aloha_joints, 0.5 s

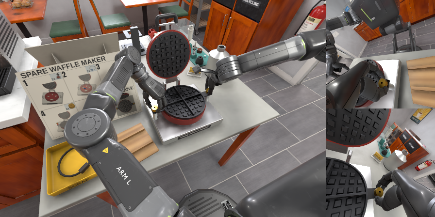R joints 125 29 -117 109 72 -83 113, 531 -143 898, 0 0 -100, 84 -54 0, 19, tips 14 29 124, 25 62 125, 6 63 125, -10 43 56, -22 42 51. L joints 102 25 -91 59 129 -101 -102, 532 133 899, 0 -1 -100, 77 64 -1, 19, tips 19 -30 124, 24 -65 125, 6 -63 125, -10 -43 56, -22 -42 51. Torso joints 192. Base. Camera 133 266 1394, 59 -25 -77, -39 -92 0
[1.786, 0.435, -1.596, 1.030, 2.259, -1.760, -1.778, 0.20, 0.019, -0.030, 0.124, 0.024, -0.065, 0.125, 0.006, -0.063, 0.125, -0.010, -0.043, 0.056, -0.022, -0.042, 0.051, 2.180, 0.507, -2.040, 1.905, 1.257, -1.442, 1.969, 0.20, 0.014, 0.029, 0.124, 0.025, 0.062, 0.125, 0.006, 0.063, 0.125, -0.010, 0.043, 0.056, -0.022, 0.042, 0.051, 0.192, 0.000, 0.000, 0.000]

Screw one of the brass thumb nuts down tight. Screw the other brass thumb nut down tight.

[1.826, 0.262, -1.701, 0.865, 2.196, -2.009, -2.268, 0.03, 0.012, -0.049, 0.117, 0.022, -0.054, 0.121, 0.006, -0.056, 0.122, -0.010, -0.043, 0.056, -0.021, -0.041, 0.051, 2.141, 0.345, -2.026, 1.702, 1.472, -1.697, 2.355, 0.04, 0.018, 0.048, 0.118, 0.022, 0.053, 0.122, 0.005, 0.050, 0.120, -0.010, 0.042, 0.056, -0.021, 0.041, 0.051, 0.193, 0.000, 0.000, 0.000]
